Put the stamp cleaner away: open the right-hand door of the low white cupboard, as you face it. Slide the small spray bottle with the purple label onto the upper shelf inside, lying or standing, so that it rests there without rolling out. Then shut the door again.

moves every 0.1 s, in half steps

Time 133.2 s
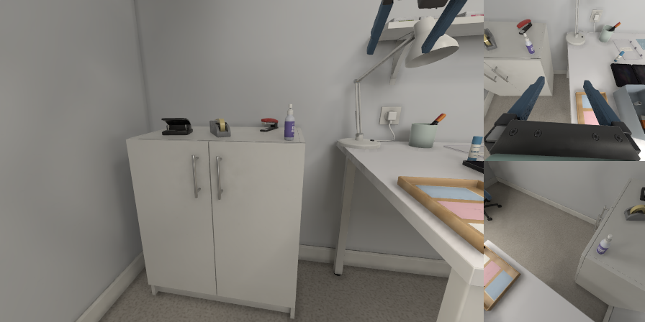C516 R579482365519561577596504473080e492433311

hold
R486506512500498500500
R464516530500494500495
R442526546500490500500
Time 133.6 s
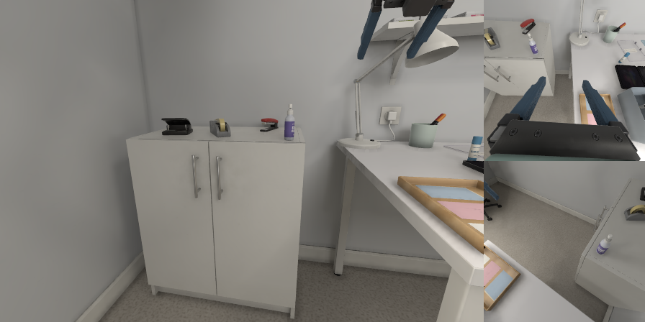C516 R575484368518561577597504475075e490434312

R430532555500488498497
R425536561500488498500
R420538560498486500497
R422538559498486500500e468496502
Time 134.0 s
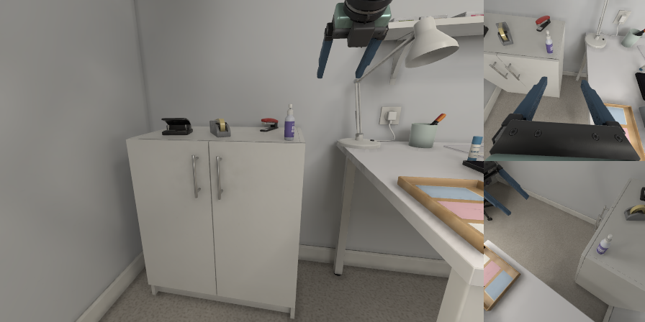C516 R557493382510561578599502485069e480436316

R422538559498488500497e471494499
R422538559496488501500
R422540557496488499496
R424540557496488499500
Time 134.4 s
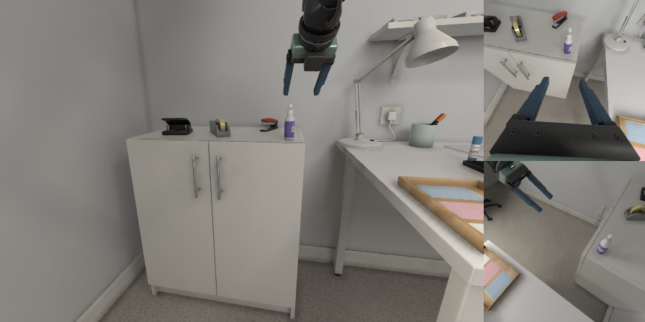C516 R540501395504563577600502494062e474435316

R424540557496488499497
R424542557494488500500
R423542555494490500497
R425542554494490500500
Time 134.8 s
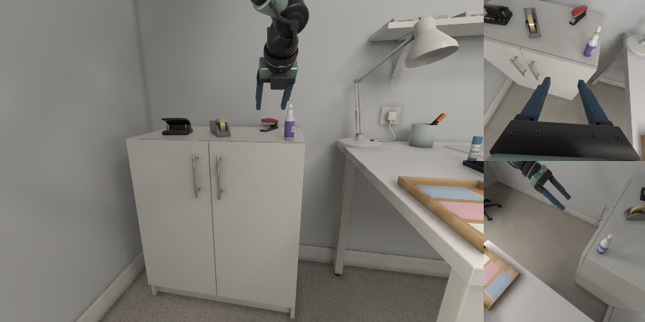C516 R523511408498567574600501502056e471436318

R425544554494490500497e503510512
R423544555492490500500
R423546555492490500497
R427546554491490498500
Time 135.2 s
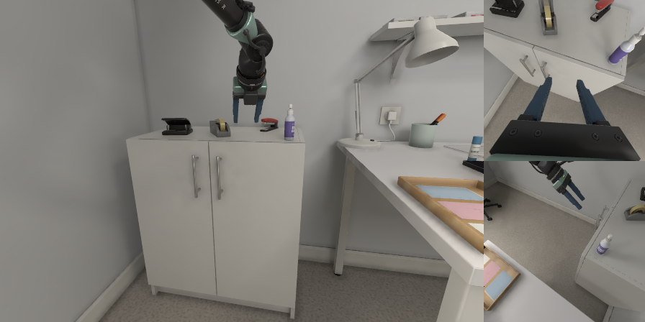C516 R506521420493571570600501510050e471439322

R425546552491490498500
R432542548491492498500
R443536542491494498500
R461524526494496500500
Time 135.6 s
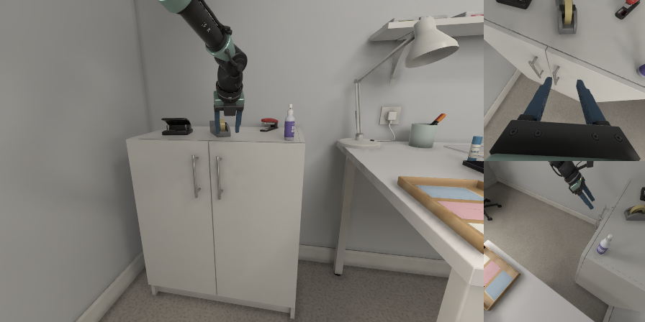C516 R492529430490576565599500515050e469443330

R482510511498498500497
R496500501500500500497
hold
hold
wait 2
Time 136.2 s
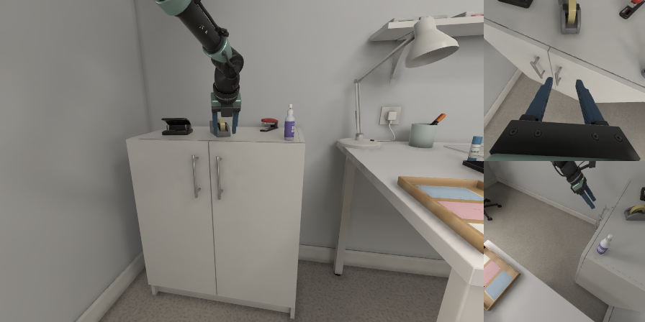C516 R491530431490576564599500515047e469443331

Re515502494
R500502500
Re514500497
R500500500
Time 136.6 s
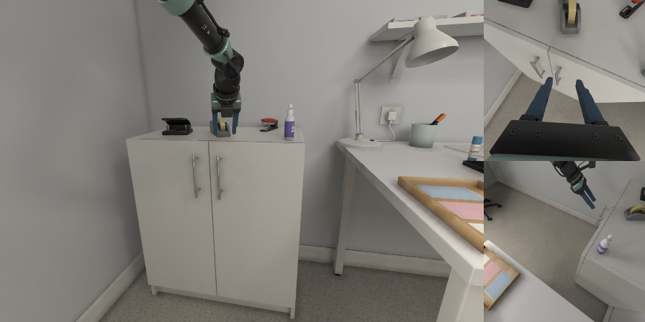C516 R491530431490576564599500515047e472443330

hold
hold
R500502500
R500512500e500512500
R500526500e500528500
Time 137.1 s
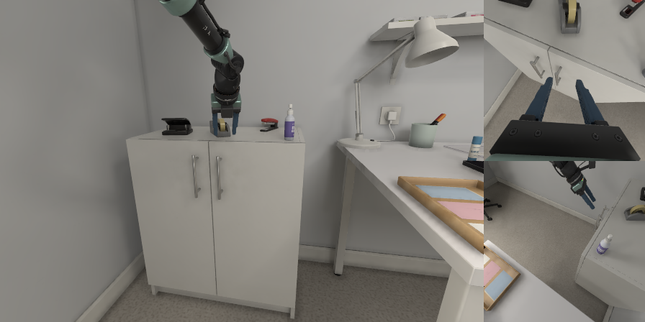C516 R491531431490576564599500515047e472444330

R500538500e500540500
R500548500e502544501
R500554500e503546505
R500548500e501542504
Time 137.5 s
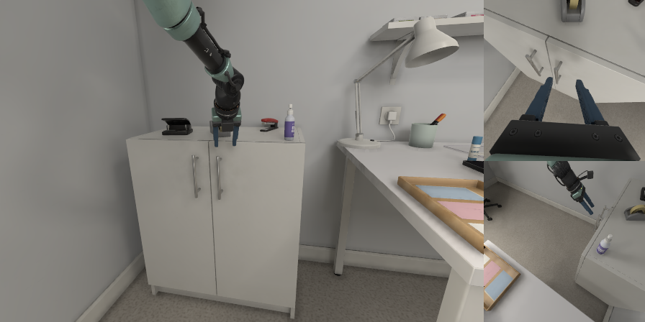C516 R491542431490576564599500515047e473453331

R500540500e500540500
R500536500e500540500
R500536500e500540498
R500540500e500540500
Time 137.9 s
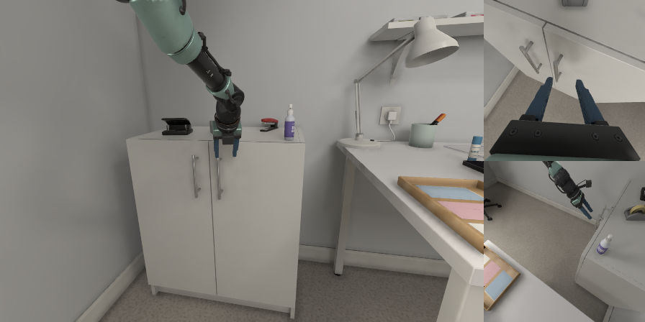C516 R491550431490576564599500515047e473462331

R500540500e500540500
R500540500e500540500
R500534500e498540499
R500524500e495534495
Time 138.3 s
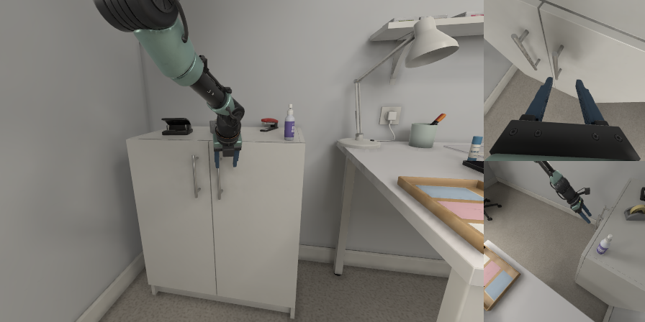C516 R491559431490576564599500515047e472471331

hold
hold
hold
hold
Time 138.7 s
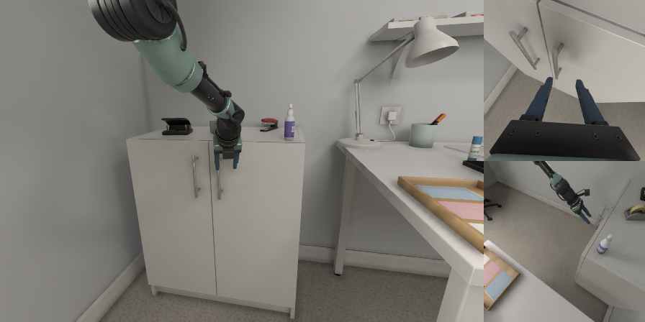C516 R491560431490576564599500515047e472473330

hold
R482512519
R463524540500498500495
R461532557
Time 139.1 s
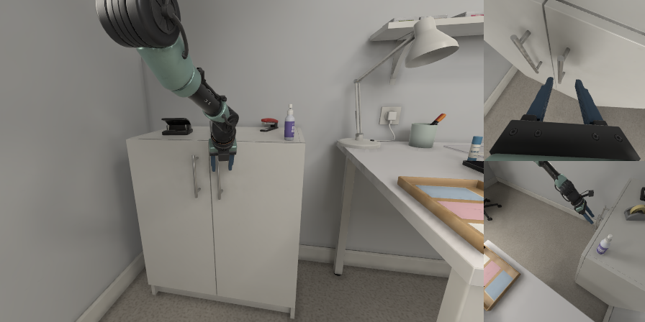C516 R486564437490576564599500516042e472475334

R467536566500500500489
R478534553
R490528534
R498516515
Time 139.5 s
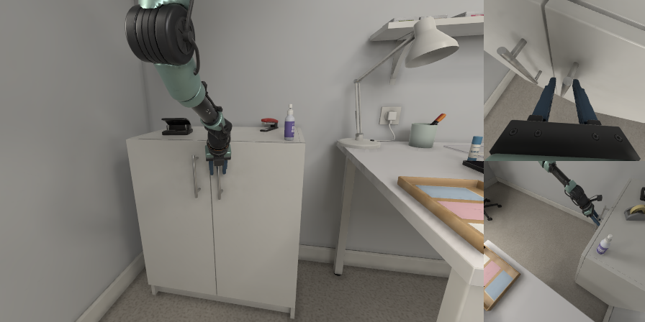C516 R482570447490576564599500516034e475479345

hold
hold
R498500499500498500466
hold
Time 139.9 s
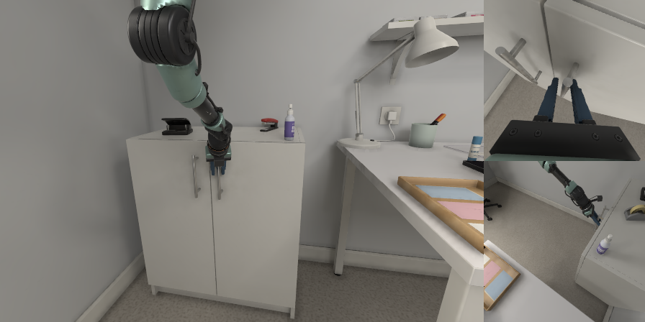C516 R482571447489576564599500517017e475479346

R500500500
hold
R498500500500500500500
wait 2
R496500478500496500500
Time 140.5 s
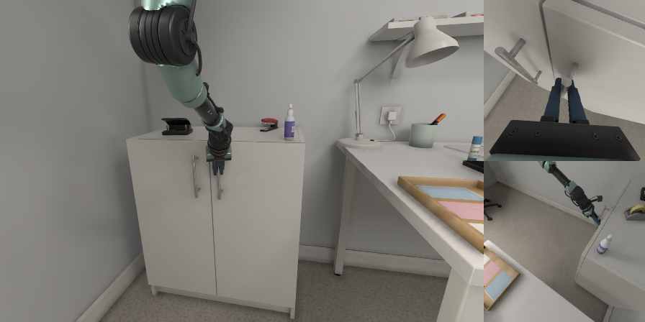C516 R482571447489576564599500517012e476479346

R496500452500492500500
R499500424500488500500
R504502404498486499500
R511502398498484499500
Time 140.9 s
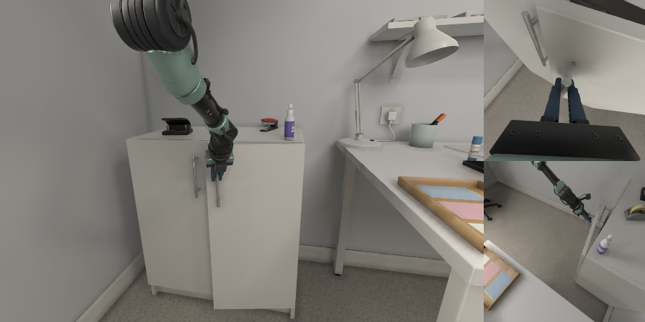C516 R483570429482576562596500527012e476476335

R518502400498484499500e525476436
R527502404498484499500e530476441
R533502405498484499500
R542502405498484499500
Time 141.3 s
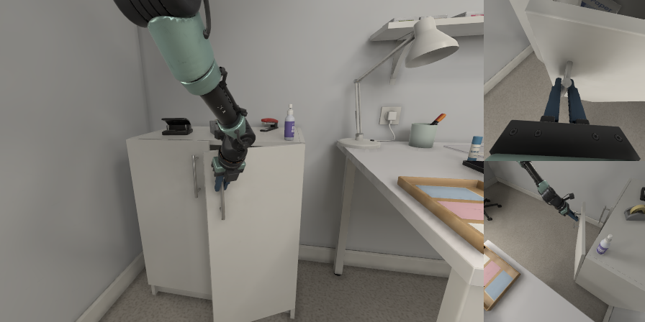C516 R489570408474577558591500541012e482470322

R549502409498484499500
R554502414498486499500
R561502416498486499500
R568504421498484499500
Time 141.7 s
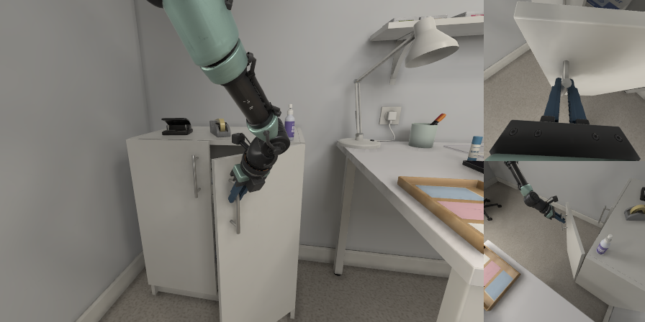C516 R501570389466578554585500553012e488466315

R574504427498484499500
R578504435498484499500
R582504440497484497500e554500509
R585504445497484497500e564500515
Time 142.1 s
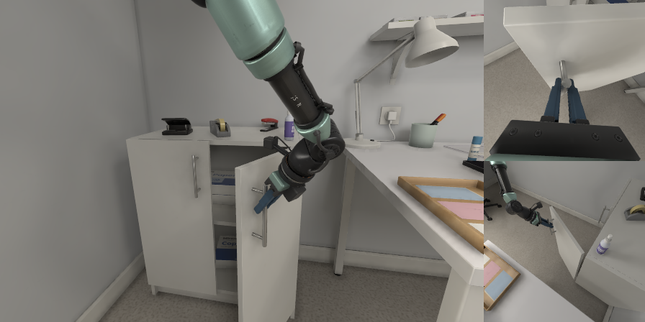C516 R518570374460578548577500564012e498466316

R587504453498484499500
R574504465498488499500
R554504478498494499500
R529504491498498499500
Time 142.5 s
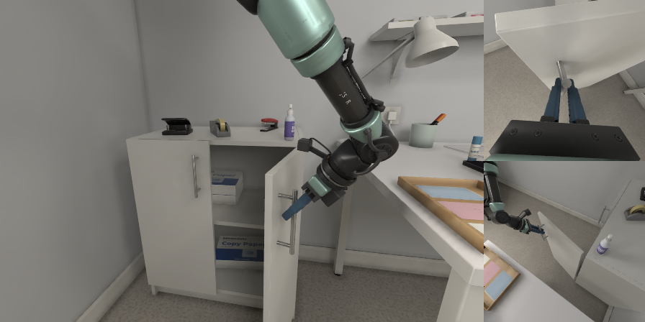C516 R532570368456579543570500571012e511466321

R510504498
hold
hold
R500504500500502498532
hold
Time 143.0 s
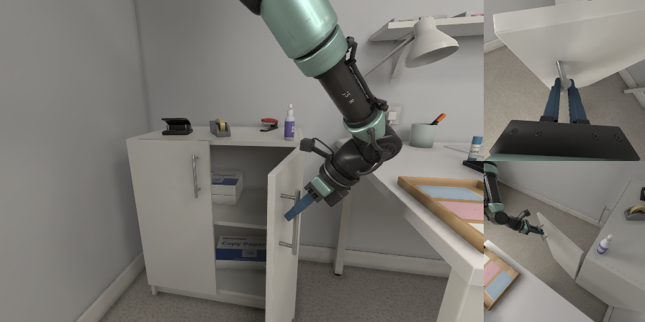C516 R533571367457579543570500571020e511466321

hold
hold
hold
hold
